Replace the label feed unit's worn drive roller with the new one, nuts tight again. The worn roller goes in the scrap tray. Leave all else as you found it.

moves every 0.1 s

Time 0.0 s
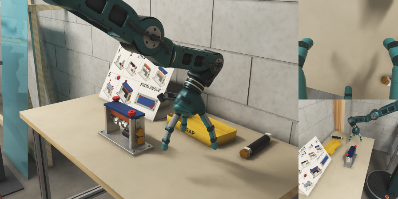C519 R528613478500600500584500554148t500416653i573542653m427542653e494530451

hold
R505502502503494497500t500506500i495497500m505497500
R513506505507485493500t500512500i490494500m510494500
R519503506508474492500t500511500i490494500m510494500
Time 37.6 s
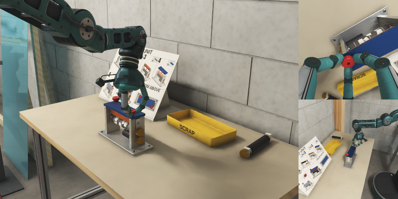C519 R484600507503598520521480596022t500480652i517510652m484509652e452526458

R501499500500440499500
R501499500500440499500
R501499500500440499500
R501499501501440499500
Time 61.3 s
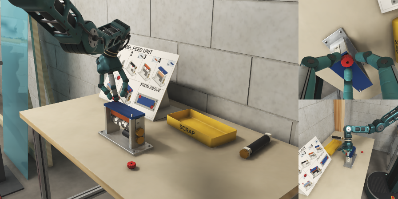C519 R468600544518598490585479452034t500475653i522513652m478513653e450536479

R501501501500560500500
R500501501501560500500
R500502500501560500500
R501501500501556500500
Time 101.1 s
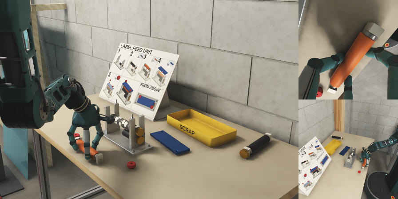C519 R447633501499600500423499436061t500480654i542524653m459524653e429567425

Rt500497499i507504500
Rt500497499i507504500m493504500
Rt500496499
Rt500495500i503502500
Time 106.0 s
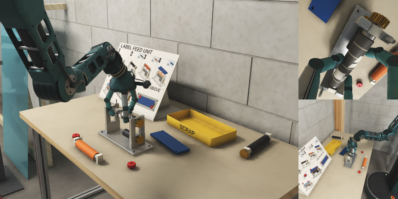C519 R476611526502600503423504436057t500481655i540523653m461523653e440560450

R500460500
R502461498500501500500
R511469488500503500500
R522478477500506500500
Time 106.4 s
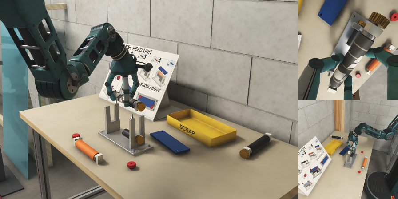C519 R479594522502600504421504438057t500481655i540523653m461523653e441559452

R534486467500509500500
R541492460500511501500
R544497457499512501500
R543500456499512500500
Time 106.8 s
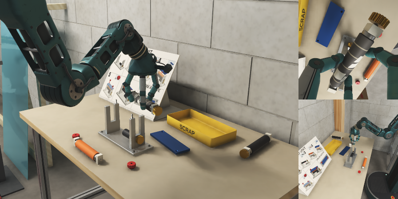C519 R496592506502600503412503452057t500481655i540523653m461523653e446560446

R541502459500512499500
R538503461500511499500
R532503467499509499500
R524502474499506500500
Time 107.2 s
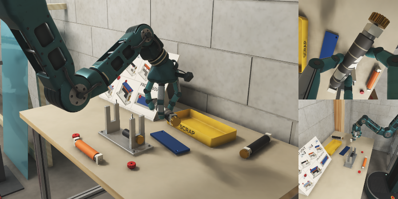C519 R512593490503600503406503465057t500481655i540523653m461523653e450561440

R513501486499503500500
hold
R500499500
R500499501500500499500
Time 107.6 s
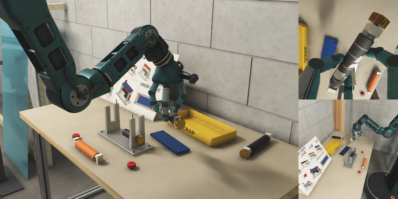C519 R514593488503600502406503467057t500481655i540523653m461523653e451561439

R500499500
hold
B501500500
B506500501
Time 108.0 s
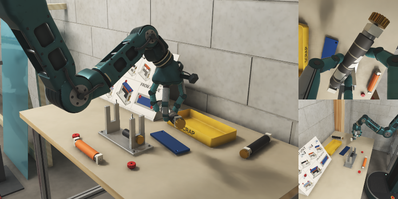C519 R514593488503600502406504467057t500481655i540523653m461523653e451561439

B517500501
B530500502
B541500501
B550500502
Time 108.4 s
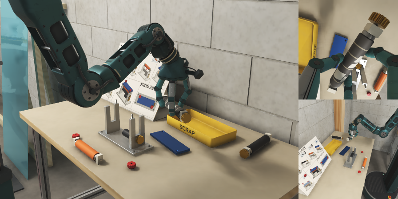C519 R520593500503600503406504466057t500481655i540523653m461523653e457561448

B558500503
B563500504
B566500505
B566500506
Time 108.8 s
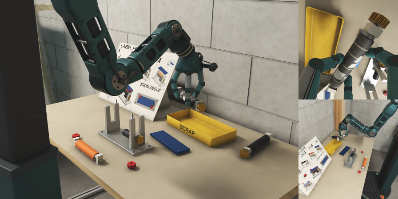C519 R535593524503600503407504465057t500481655i540523653m461523653e472561470

B563500506
B558500505
B551500505
B542500504
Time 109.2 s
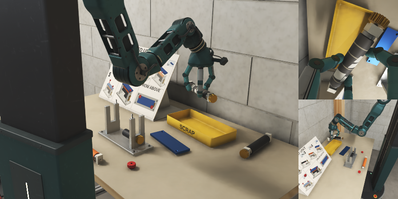C519 R547594545503600502407503463057t500481655i540523653m461523653e485561491

B531500503
B518500501
hold
hold
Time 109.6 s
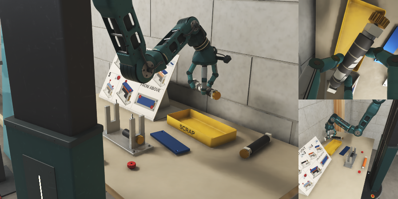C519 R551594551503600502407503463057t500481655i540523653m461523653e490561499

hold
hold
hold
hold
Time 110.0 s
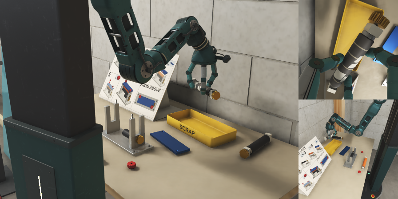C519 R550593550503600503407504463057t500481655i540523653m461523653e489561499

hold
hold
hold
hold
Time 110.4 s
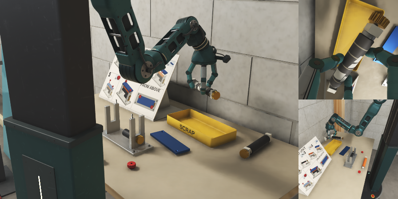C519 R550593550503600503407504463057t500481655i540523653m461523653e489561499

hold
R500503501
R500509500e500509500
R500516499e500518500
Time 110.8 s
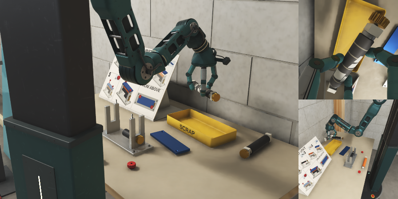C519 R550596551503600502407504463057t500481655i540523653m461523653e489563499

R500522499e500523500
R500525500e499522499
R500525500e499521499
R500521500e500521500
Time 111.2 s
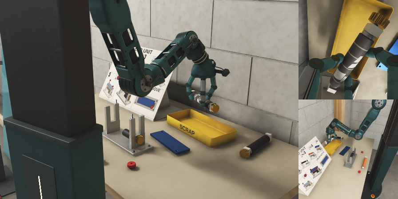C519 R550607550503600502407504463057t500481655i540523653m461523653e489572498

R500519500e500521500
R500519500e500521501
R500520500e500521500
R500519500e500521501
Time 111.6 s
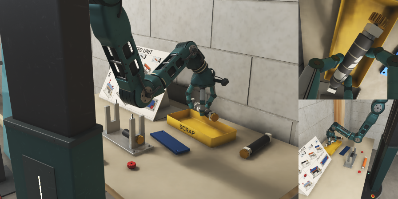C519 R550615550503600503407504463057t500481655i540523653m461523653e489581498

R500514500e502520502
R500506500e502512502
hold
hold
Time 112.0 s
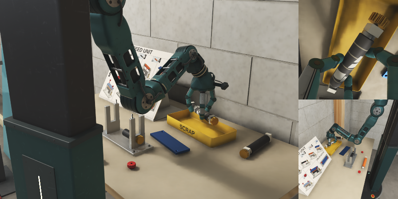C519 R550618551503600503407504463057t500481655i540523653m461523653e490586499

R499500500
hold
R500498500
R499489498499500501500
R498478497499500503500
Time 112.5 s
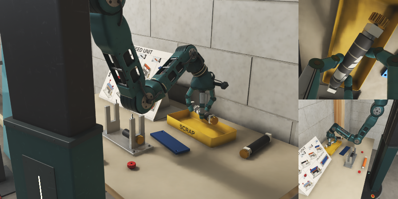C519 R550616550503600502407503463057t500481655i540523653m461523653e490586499

R497481496499500503500
R497491496499499502500
R497512497
R499529499
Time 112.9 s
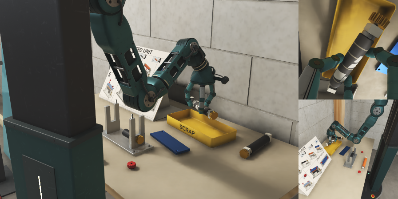C519 R549613549500600501407500462057t500481655i540523653m461523653e491586500

R500538499
R500537499
R500531500
R500522500
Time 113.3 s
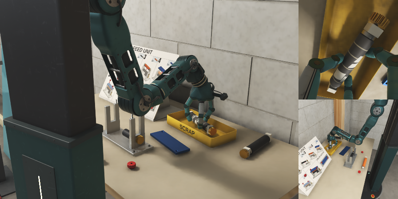C519 R549629549499600501407499462057t500481655i540523653m461523653e488587496

R500512500
hold
hold
Rt500497499i507504500m493504500
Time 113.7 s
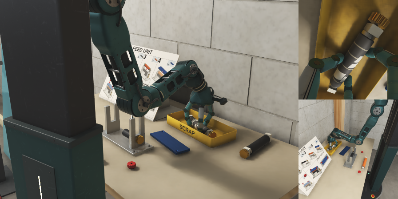C519 R549632549499600501407500462057t500481655i540523653m461523653e487588496

hold
Rt500497499
Rt500497499i507504500m493504500
Rt500497499
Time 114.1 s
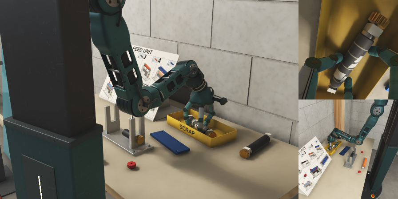C519 R549632549499600501407500462070t500478654i547527653m454527653e487588496

Rt500496499
Rt500495500
Rm500500499
Rt500498500m500500499
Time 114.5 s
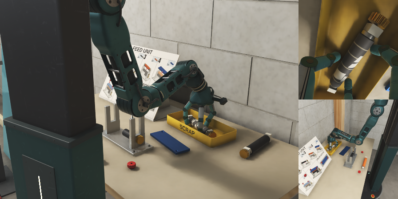C519 R549632549499600501407500462079t500472653i550529653m450529653e487588496

hold
hold
R500488500t500501500
R500474500
R500463500
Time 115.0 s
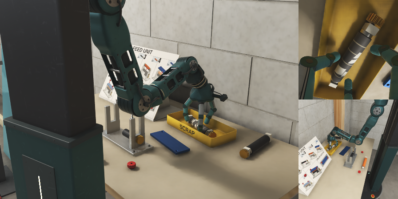C519 R549627549500600501407500462078t500473653i550529653m450529652e488587496

R500459500
R500457500
R503461498499502501500
R519480489498513503500
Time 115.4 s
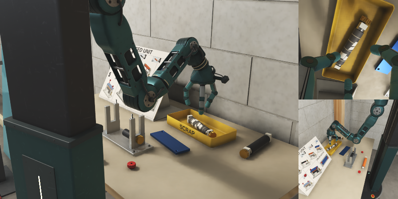C519 R549609548500600501407500463078t500473653i550529653m450529652e493585501

R537500478497525505500
R547511468498533503500
R550514463498536499500
R550516461499536497500
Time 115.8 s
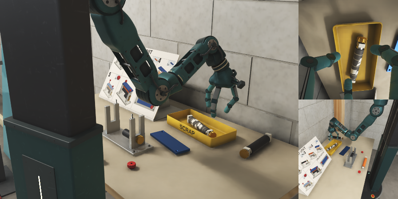C519 R567612536495600499400495506078t500473653i550529653m450529652e503580502

R549515460499536497500
R547515461499535497500
R545514463499532497500
R538512469499527497500
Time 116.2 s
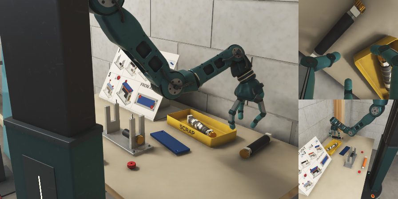C519 R587618520498600500416498554078t500473653i550529653m450529652e515573500

R529509476500521498500
R516505487500512498500
R505501496
hold
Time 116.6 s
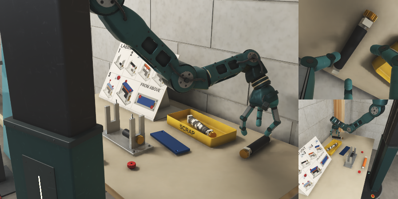C519 R595621513500600500428500570078t500473653i550529653m450529652e522569499

R499500500
hold
hold
R500501500
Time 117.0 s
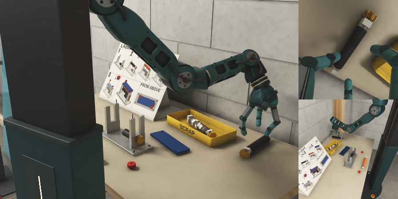C519 R595621513500600500428500569078t500473653i550529653m450529652e522569499

hold
hold
hold
R499508496
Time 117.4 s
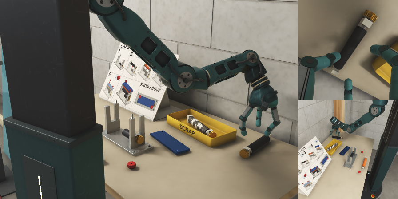C519 R595621513501600500428500569078t500473653i550529653m450529652e522569499

R498517492500501501500
R498521493
R499520497500500500500
R500519500
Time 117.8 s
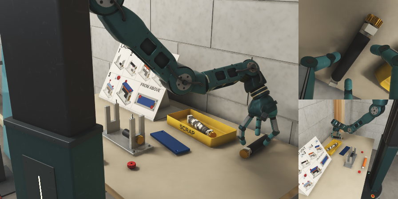C519 R594630511499600500428500570078t500473653i550529653m450529652e521570498

R500516501
R500509501
hold
hold
R500500500
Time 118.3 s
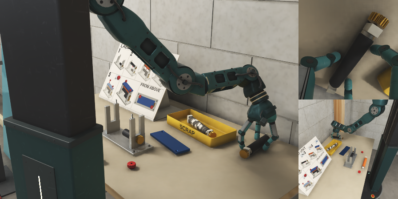C519 R594633511500600500428500570078t500473653i550529653m450529652e521570498

Rt500504501i493496500m507496500
hold
Ri493496500m507496500
Rt500504501i494496500m506497500
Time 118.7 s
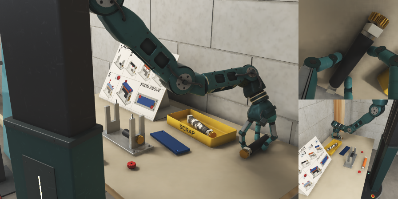C519 R594633511500600500428500570065t500477654i543525653m457525652e521570498

Rt500504500i495497500m505497500
Rt500505500
Rt500507499
Ri497498500m503499500
Rt500508498i495497499m504498500
Rt500510496i494497499m505497500
Rt500511495i494496499m506497500
Rt500512495m506497499
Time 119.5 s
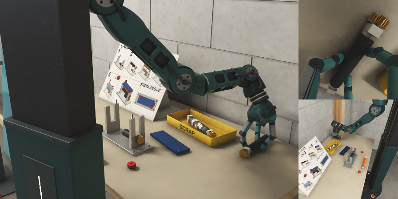C519 R594633511500600500428500570056t500482654i540523653m461523653e521570498

Rt500512495
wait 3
R500499500
hold
hold
R500497500
R500491500e500493500
R499484500e500484500
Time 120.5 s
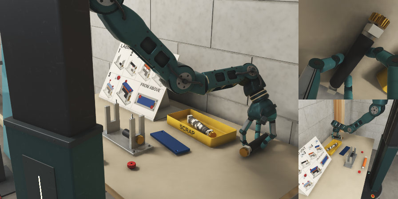C519 R594631511500600500428500570056t500482654i540523653m461523653e521569498

R499477500e500478500
R499472500e499478500
R500472500e500479500
R500477500e500479500
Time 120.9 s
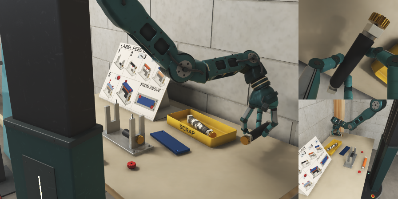C519 R594620511500600500428500570056t500482654i540523653m461523653e521560498

R500479500e500479500
R500479500e500479500
R500479500e500479500
R500480500e500479500
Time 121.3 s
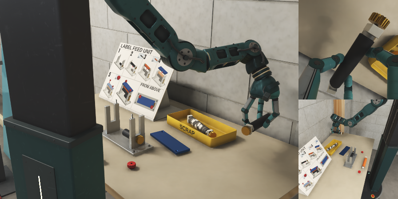C519 R594611511500600500428500570056t500482654i540523653m461523653e521551498

R500483500e500479500
R500490500e500485500
Re500494500
R499500500
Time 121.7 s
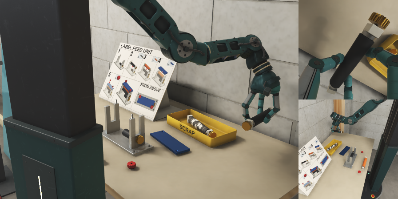C519 R594608511500600500428500570056t500482654i540523653m461523653e521545498

hold
hold
R493494506500496500500
R484490514500492500500
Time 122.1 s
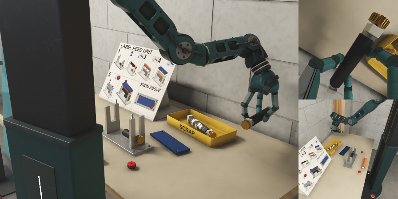C519 R592607513500600500426500567056t500482654i540523653m461523653e520546498

R473489523499487500500
R466489531499482500500
R460490537500479501500
R456490539500477501500
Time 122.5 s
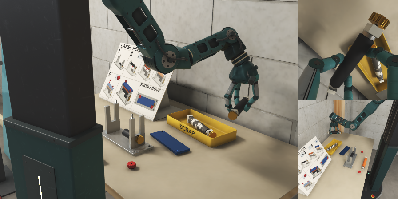C519 R577602526500600499411500545056t500482654i540523653m461523653e508554500

R455490540500476501500
R455490540500476501500
R455490541500476501500
R454490541500475501500
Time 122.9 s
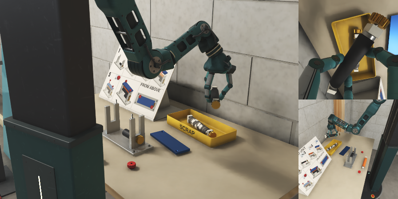C519 R558598543500600498401500511056t500482654i540523653m461523653e496558502

R454490541501475501500
R455490540501476501500
R455491540501476501500
R455490540501476501500
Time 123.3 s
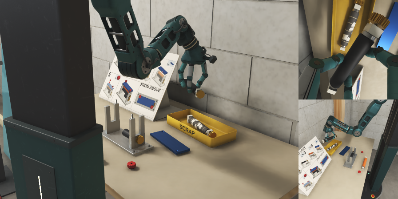C519 R539595561500600499403500475056t500482654i540523653m461523653e488560505

R456490541500476501500
R456491542500477501500
R458492541501479501500
R460493538501481501500
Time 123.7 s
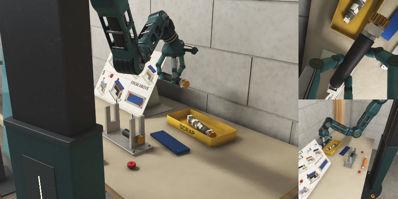C519 R520591578500600499417499445056t500482654i540523653m461523653e483558511

R467493532501484500500
R475495524500488500500
R487496513500493500500
R496498504501498501500
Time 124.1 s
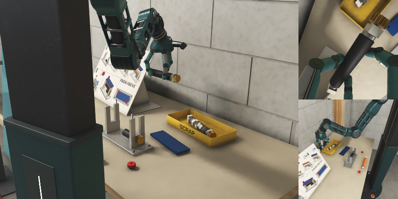C519 R511590586500600498426499433056t500482654i540523653m461523653e480556517

R500499500
hold
hold
B494500500
